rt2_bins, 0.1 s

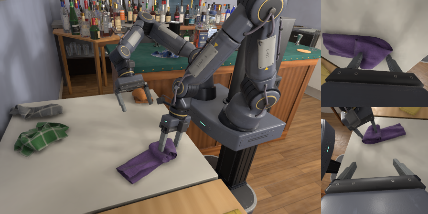R 454 -27 888, -12 66 -74, 98 17 0, 110. L 395 158 805, 24 8 -97, -91 -31 -26, 71. Base. Camera 685 681 1301, -37 -79 -49, -91 40 4

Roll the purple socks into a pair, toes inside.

0 128 128 128 128 128 128 0 130 129 128 128 128 128 113 128 128 128
